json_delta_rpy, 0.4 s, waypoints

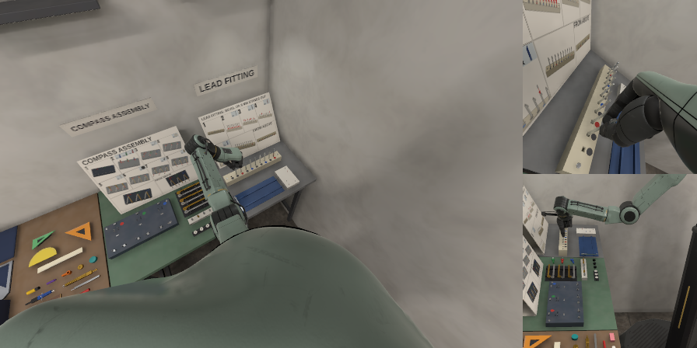R 615 287 911, -1 -9 -100, 63 -78 6, 0, tips 21 47 148, 23 66 150, 8 54 76, -14 52 67. Base. Head 14 56. Camera 99 18 1689, 54 14 -83, 25 -97 0

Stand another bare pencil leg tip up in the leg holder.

{"arm": {"position": {"x": -1.5, "y": -0.9, "z": -8.7}, "rotation": {"roll": 2.0, "pitch": -1.8, "yaw": -0.5}, "thumb": {"thumb_x": 2.1, "thumb_y": 9.1, "thumb_z": -3.0}, "index": {"index_x": 1.1, "index_y": -8.1, "index_z": -2.8}, "middle": {"middle_x": 0.0, "middle_y": 0.0, "middle_z": -0.1}, "ring": {"ring_x": 0.0, "ring_y": 0.0, "ring_z": -0.1}}, "base": {"forward": 0.3, "left": 0.0, "turn_left": 0.0}}
